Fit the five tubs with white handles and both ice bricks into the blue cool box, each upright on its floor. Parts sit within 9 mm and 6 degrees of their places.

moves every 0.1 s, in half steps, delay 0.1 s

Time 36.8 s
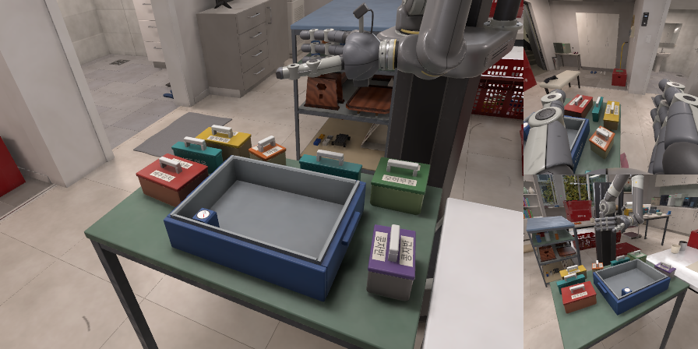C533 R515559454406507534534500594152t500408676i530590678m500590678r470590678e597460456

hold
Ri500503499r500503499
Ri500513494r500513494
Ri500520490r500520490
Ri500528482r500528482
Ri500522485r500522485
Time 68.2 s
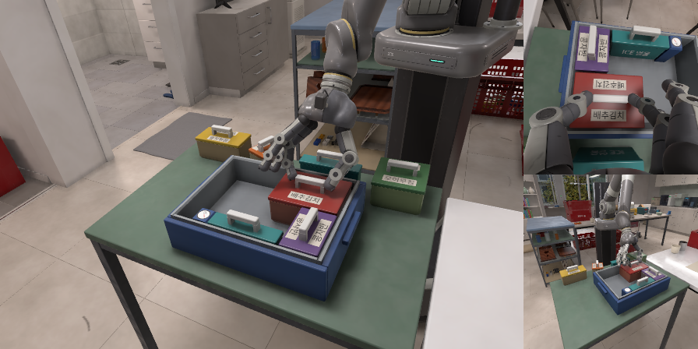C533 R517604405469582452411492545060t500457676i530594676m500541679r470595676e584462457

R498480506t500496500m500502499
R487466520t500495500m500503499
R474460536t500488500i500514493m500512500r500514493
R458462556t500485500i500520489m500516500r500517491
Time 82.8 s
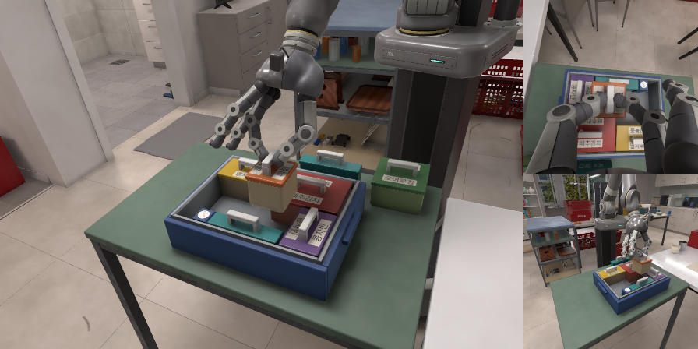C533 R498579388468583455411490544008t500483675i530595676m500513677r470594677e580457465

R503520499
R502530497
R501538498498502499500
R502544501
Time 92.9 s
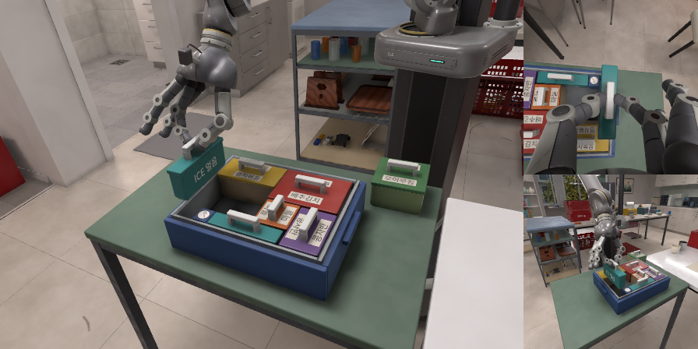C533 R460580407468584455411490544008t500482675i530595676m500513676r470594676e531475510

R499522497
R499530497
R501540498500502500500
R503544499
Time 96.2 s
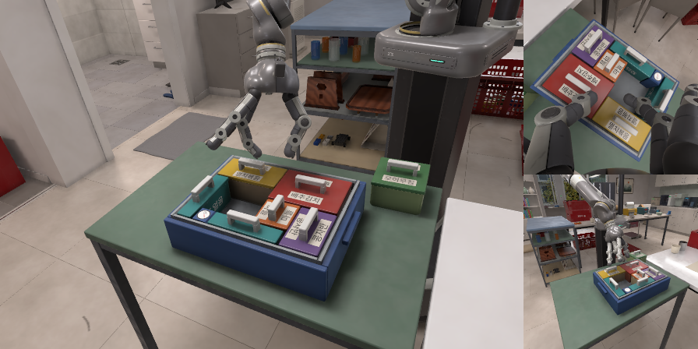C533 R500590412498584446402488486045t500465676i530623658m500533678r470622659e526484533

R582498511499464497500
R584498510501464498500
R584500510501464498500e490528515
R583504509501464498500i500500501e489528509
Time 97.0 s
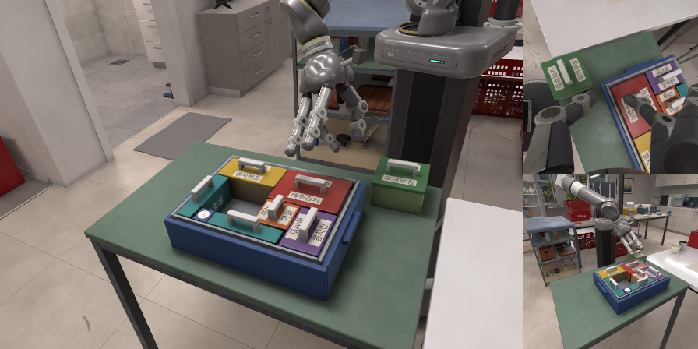C533 R538590417527584454424489436045t500465676i530625657m500533678r470622659e521497542

R583514509501464498500
R582516511500464500500i500501499
R575524509500468500500
R565532507501472498500
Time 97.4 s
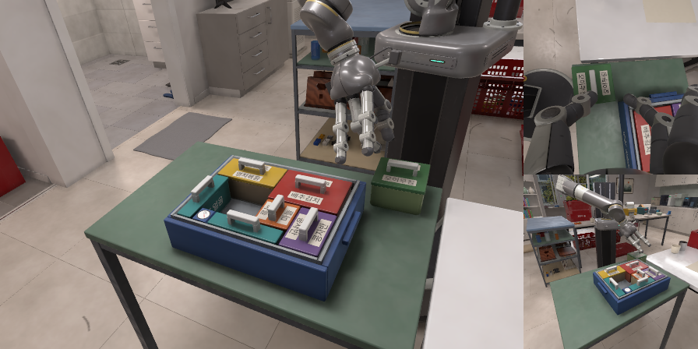C533 R557594420538585463445489417045t500465676i530623658m500533678r470622659e517502538

R543536504501482498500i500502498
R522534503500490500500
R508520503
R502508501
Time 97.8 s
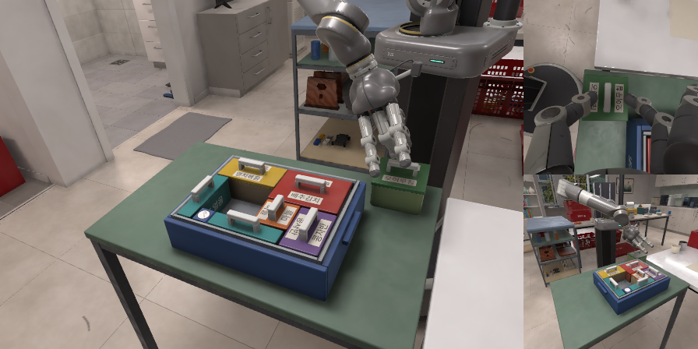C533 R567601421544585470458489410045t500465676i530623659m500533678r470622659e514508532

R500500500i500503497
hold
hold
hold
R499518497t500509500i500502498m500493500r500503497e496504495
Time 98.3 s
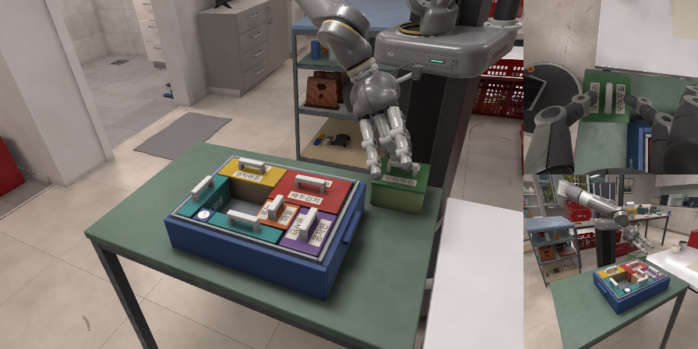C533 R567602421544585470458489410045t500465676i530622659m500533678r470622659e513509532

R501534496t500512500m500489500e493514486
R501532496t500512500m500489501e492516490
R498522499498500499500t500512500m500489500r500503497e496512495
R500514500t500511500m500489500e497506501
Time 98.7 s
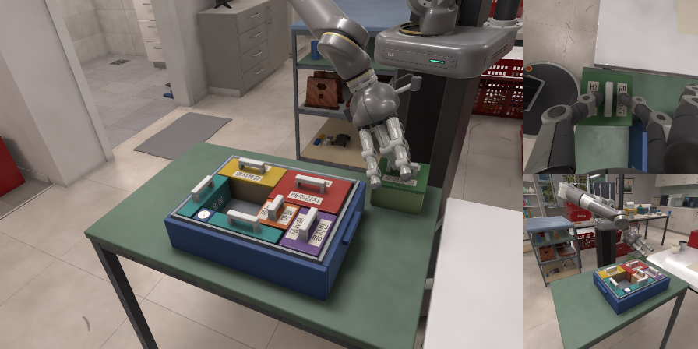C533 R567608421544584470458489410025t500475676i530622660m500523678r470622660e512511529

R500506500t500506498i500502498m500492497r500502498e499504497
R500504500t500511495i500499501m500484493r500499501
Rt500513493i500495504m500480490r500496504
Rt500515493i500493506m500477489r500493505
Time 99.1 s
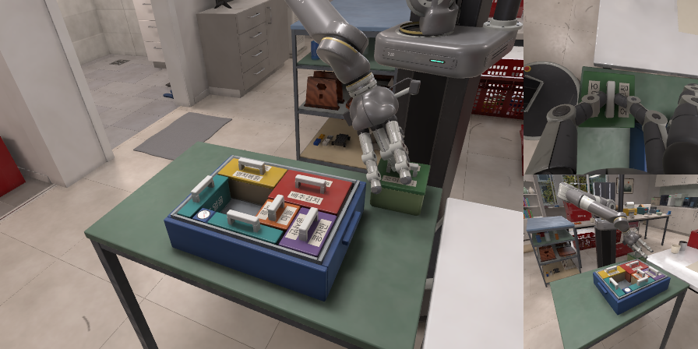C533 R567610420545584469458489410009t500482675i530620661m500515676r470620662e512512529

R498496499t500516493i500492506m500476488r500492506
R498486499t500517493i500492506m500474488r500492506
R500472500500502500500i500493505m500474487r500492505
R496450502t500518492r500493504
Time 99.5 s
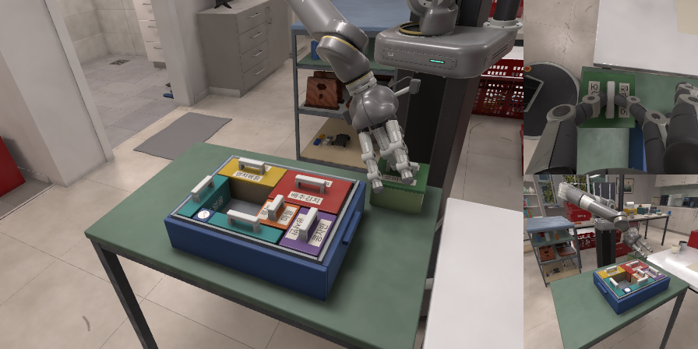C533 R567608420544584469458489410008t500483675i530611668m500514676r470611668e512512529

R490426501500504500500i500498501
R478410497500510500500r500494503
R467404495500516500500i500499501r500493504
R455406492501524498500i500496502r500493504
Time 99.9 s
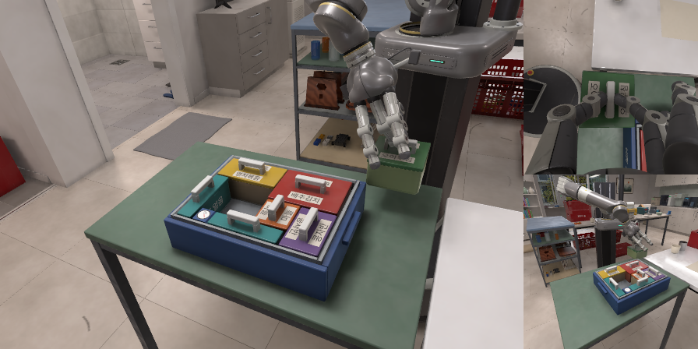C533 R564592420542584467453489413008t500483675i530608670m500514676r470603672e516504534

R442416490501530498500e534450532
R436430489498534499500i500498501r500497501e528468533
R431442488498536499500i500497502e520486532
R428452489500536500500i500496502e518482519
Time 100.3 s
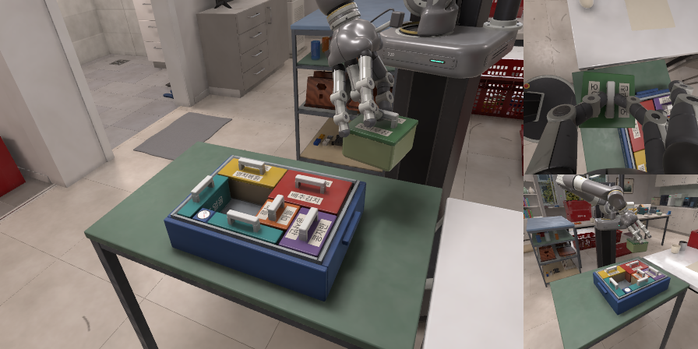C533 R550574417533584458433489427008t500483675i530604672m500514676r470597676e523494542

R430460487500536500500i500497502r500498501e524468511
R432464486498536499500e523468508
R431466488500536500500i500499500e513482506
R431468488499536502500i500500499r500499500e513480502
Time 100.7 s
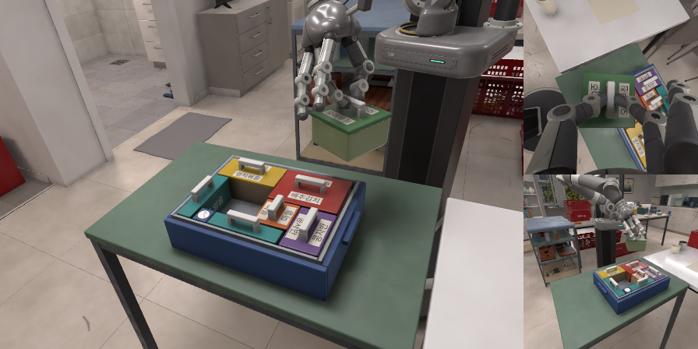C533 R534566414521584450415490448008t500483675i530601674m500514676r470595676e527488545

R432472486499536502500e522466493
R432476486500536500500i500497501e524458485
R432480486500538500500i500495502
R431490488499538502500
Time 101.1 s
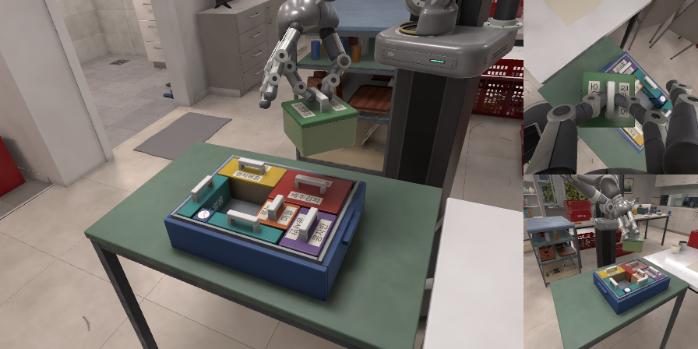C533 R519561411506584447404490474008t500483675i530599674m500514676r470594676e531482543

R434500487499536502500
R432508486499536502500
R431512485499536502500
R433516485500536500500
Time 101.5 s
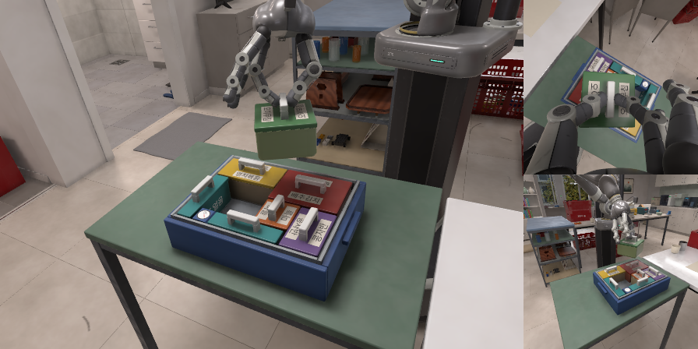C533 R503562408491584447400490502008t500483675i530596676m500514676r470594676e535474536

R435518486502538501500
R432524486501538503500
R435530486501536503500e513478427
R443542489501530503500e507488428
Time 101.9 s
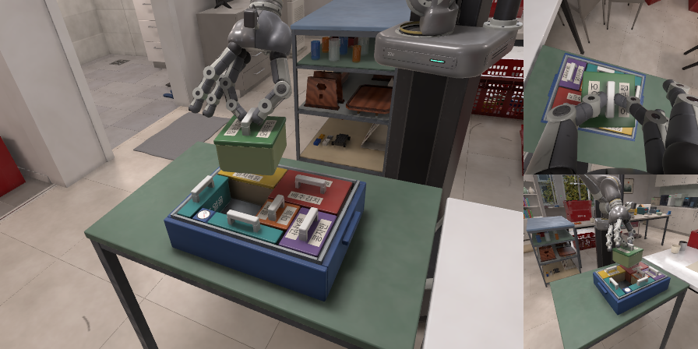C533 R487568404477585452405491530008t500483675i530596676m500514676r470594676e537469523

R456548490499524502500e501498436
R474544495499514502500e499502454
R492532502501506503500e499502473
R501516503e502500487
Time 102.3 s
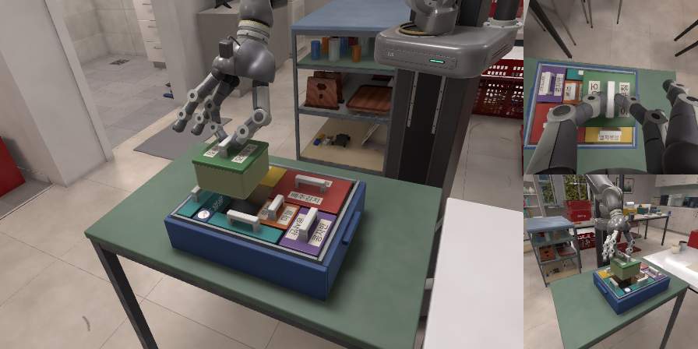C533 R478578402470584456410491543008t500483675i530596676m500514676r470594676e536469510

hold
hold
hold
R502504501
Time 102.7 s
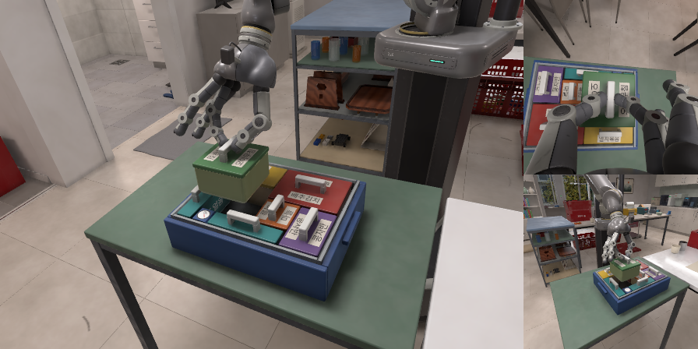C533 R479579402469584456411490544008t500483675i530596676m500514676r470594676e536469509

R503512499498502499500
R503522499
R503530499
R503536499
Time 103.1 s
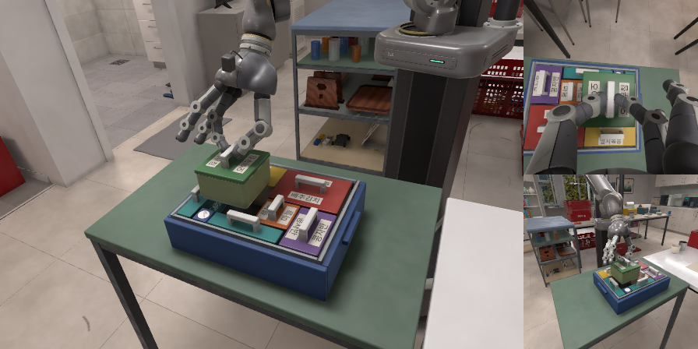C533 R479583402469584456411491545008t500483675i530596676m500514676r470594676e536470507

R502542501
R501546503
R501548503
R502546501
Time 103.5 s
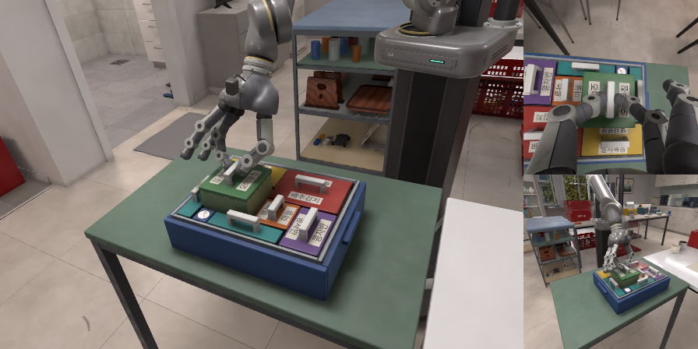C533 R479594402469584456411491545008t500483675i530596676m500514676r470594676e534472502

R502542501
R502532501
R501520503
R502512501
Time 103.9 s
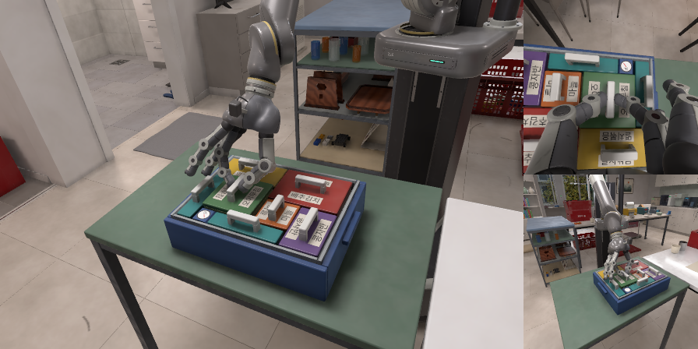C533 R479603402469584456411491545008t500483675i530596676m500514676r470594676e533474494

R500508500
hold
hold
Rt500514494i500499501m500480491
